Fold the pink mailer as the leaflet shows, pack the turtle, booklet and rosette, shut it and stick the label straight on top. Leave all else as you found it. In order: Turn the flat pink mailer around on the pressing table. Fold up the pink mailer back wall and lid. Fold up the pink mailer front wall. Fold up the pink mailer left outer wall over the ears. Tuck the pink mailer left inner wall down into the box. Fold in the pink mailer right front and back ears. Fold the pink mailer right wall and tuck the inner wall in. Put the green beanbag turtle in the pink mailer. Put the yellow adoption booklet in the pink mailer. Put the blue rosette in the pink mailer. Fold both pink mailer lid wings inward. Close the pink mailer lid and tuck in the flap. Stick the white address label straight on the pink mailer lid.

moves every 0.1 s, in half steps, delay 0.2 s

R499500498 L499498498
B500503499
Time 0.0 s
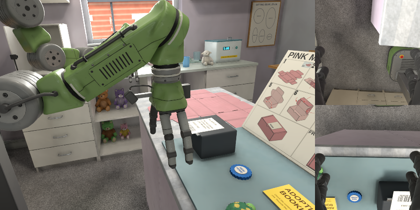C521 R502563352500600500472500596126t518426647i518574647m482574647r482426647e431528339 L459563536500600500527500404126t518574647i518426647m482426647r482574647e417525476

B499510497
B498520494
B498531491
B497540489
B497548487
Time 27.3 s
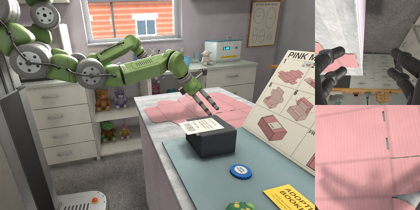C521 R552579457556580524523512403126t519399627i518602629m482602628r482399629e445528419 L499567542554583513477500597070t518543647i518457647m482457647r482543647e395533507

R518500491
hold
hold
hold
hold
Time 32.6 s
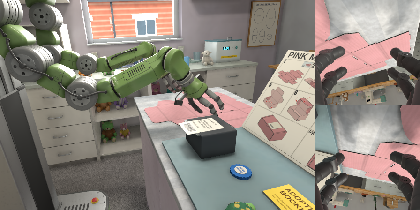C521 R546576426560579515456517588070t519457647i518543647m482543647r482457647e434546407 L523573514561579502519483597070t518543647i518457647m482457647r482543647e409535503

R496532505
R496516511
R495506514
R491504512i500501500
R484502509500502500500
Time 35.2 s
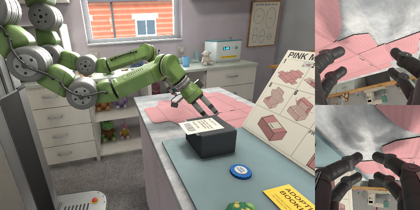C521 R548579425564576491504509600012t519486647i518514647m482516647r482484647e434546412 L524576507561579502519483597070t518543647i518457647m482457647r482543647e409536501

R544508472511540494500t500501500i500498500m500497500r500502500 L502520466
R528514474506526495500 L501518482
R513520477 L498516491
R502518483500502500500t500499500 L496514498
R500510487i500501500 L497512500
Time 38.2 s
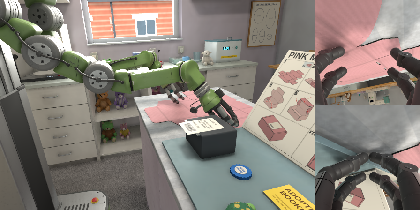C521 R562584412561575473541499591000t519495644i518510647m482510647r482490647e448534413 L525582497562578501519484597070t518543647i518457647m482457647r482543647e409538498

R508498471t497481506
R510498470t497479507
R508498471t497477507 Li500497501
Rt496475508
Rt497474508 Li500499501
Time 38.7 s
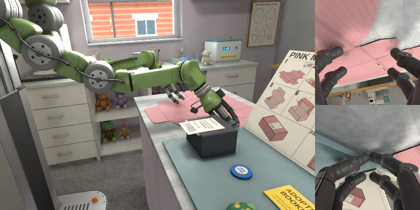C521 R563584411561575474541499591000t519496644i518511647m482510647r482490647e449534412 L525582497562578501518484597073t518543647i518454646m482457647r482543647e409538498

R503502478t497472508
Rt497471508 Li500499501
R501502484t497464507i500504500m500505500r500495500
R498500494t498456505i500510500m500511500r500490500 Li500500501
R493498510t498453503i500512500m500512500r500488500 L496512498
R487496523 L496508498i500501500
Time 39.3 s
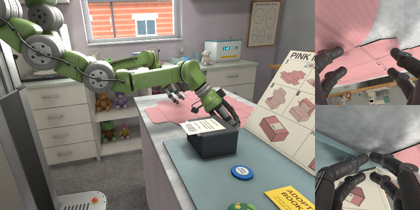C521 R563584412561575474541498591008t517490645i518514647m482514647r482486647e449534413 L525582497562579501519485597072t518543647i518455647m482457647r482543647e409538498

R479496531t499467502 L496496498
R471486535498498504500t501477501 L497476500
R457482536499494506500t501487501 L485460507501502502500
R438482535502488509500t502510501 L461456518498502507500
R421492532503484510500t502523500 L431470532494504512500
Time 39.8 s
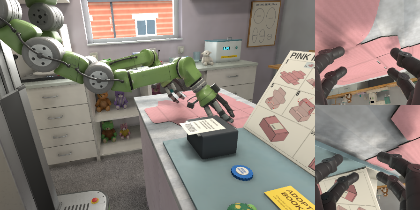C521 R558580420560575474540500592056t517451647i518523647m482523647r482477647e445536416 L524578497561579501520484597070t518543647i518457647m482457647r482543647e409537498

R419496529504484512500t501523499 L411482545492506516500i500501500
R434510523503486510500 L397490553490506520500
R463522514t500506499 L396494554490506523500
R484530505500496503500 L406496549490506523500
R496524501 L422498539492506519500
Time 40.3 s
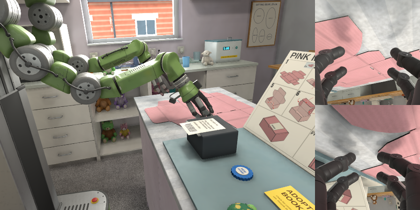C521 R541582427557580483529500596031t518476647i518523647m482523647r482477647e433545416 L502574508549587493525493597070t518543647i518457647m482457647r482543647e397535502

R499514498501500502500 L447498526494504512500
L473498511
hold
hold
hold
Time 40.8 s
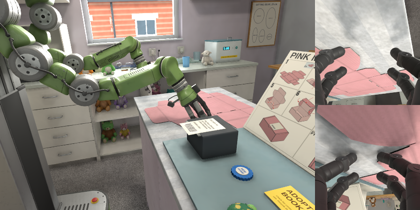C521 R541585428556581483529500596030t518477647i518523647m482523647r482477647e433545415 L491573514541590488528500596070t518543647i518457647m482457647r482543647e392534503

hold
hold
Rt501501500 L500500500
hold
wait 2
R492504506t500500499i500501500
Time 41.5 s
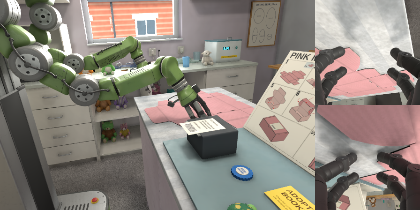C521 R541584428556581483529500596030t519477647i518523647m482523647r482477647e433545415 L491574514541590488528500596070t518543647i518457647m482457647r482543647e392534503

R486504511
R478504511
R471504512500502500500
R460504513500504500500t500500501i500502501
R448504514500506500500
R436504519498508501500
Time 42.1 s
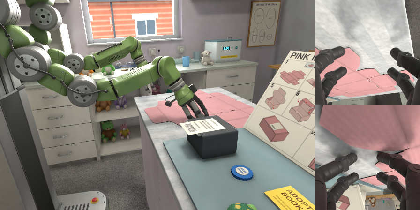C521 R537585430556581483529500596029t519477646i518522646m482523647r482477647e429547416 L491574514541590488528500596070t518543647i518457647m482457647r482543647e392534503

R428504525498510501500
R426504529500510500500
R429504532500510500500
R430504533500510503500
R431504535500510503500t500499500
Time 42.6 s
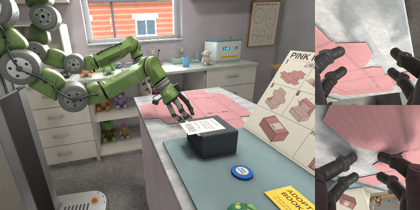C521 R521584436556580479536499593030t518477647i518523647m482523647r482477647e418552417 L491574514541590488528500596070t518543647i518457647m482457647r482543647e392534503

R438504535498508501500
R447504533500506500500
R463504524501506502500
R475502514
R489492506
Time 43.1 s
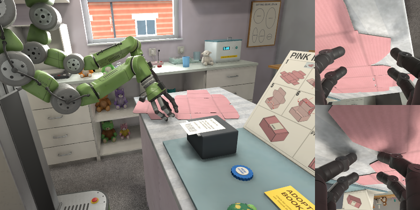C521 R507584445554580475543499590031t518477647i518523647m482523647r482477647e411553419 L491574514541590488528500596070t518543647i518457647m482457647r482543647e392534503

R504480499
R528470491499498498500
R551470481498494497500i500499500
R577480472499488496500
R597490466499482496500
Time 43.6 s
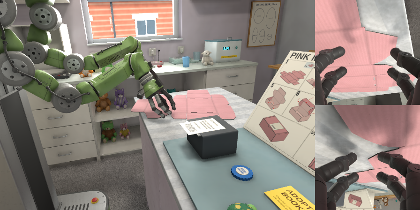C521 R507581446553581474543500590031t518477647i518524647m482523647r482477647e413552420 L491574514541590488528500596070t518543647i518457647m482457647r482543647e392534503

R608496463498480494500
R609498462498480491500
R609498462498480491500
R609498462500480493500
R608498463500480493500
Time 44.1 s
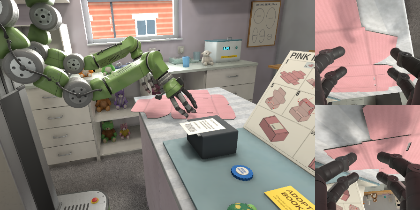C521 R532579438559578481531500595030t518477647i518523647m482523647r482477647e426547419 L491574514541590488528500596070t518543647i518457647m482457647r482543647e392534503

R603498464500480493500
R590498469500484493500
R572500475
R542500486500496497500
R518498494
